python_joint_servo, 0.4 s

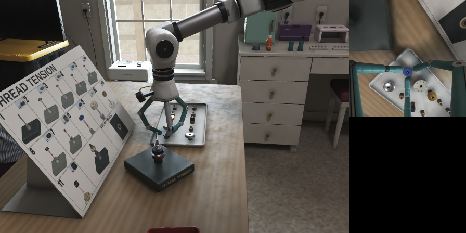R joints 71 36 -92 66 -100 72 -87, 605 -197 -7, 0 -1 -100, 49 -87 1, 28, tips 0 -20 166, 18 10 167, -18 9 167. Torso joints 471. Base. Camera 300 582 494, 30 -84 -45, -95 -32 -3
arm.servo_j([1.245, 0.620, -1.607, 1.150, -1.740, 1.257, -1.514])
arm.gripper.move(0.028)
arm.move_thumb(0.000, -0.020, 0.166)
arm.move_index(0.018, 0.010, 0.167)
arm.move_middle(-0.018, 0.009, 0.167)
torso.move(0.471)
base.move(0.000, 0.000, 0.000)

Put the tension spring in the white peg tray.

arm.servo_j([1.257, 0.626, -1.604, 1.163, -1.736, 1.270, -1.510])
arm.gripper.move(0.029)
arm.move_thumb(0.000, -0.021, 0.167)
arm.move_index(0.018, 0.011, 0.167)
arm.move_middle(-0.018, 0.011, 0.167)
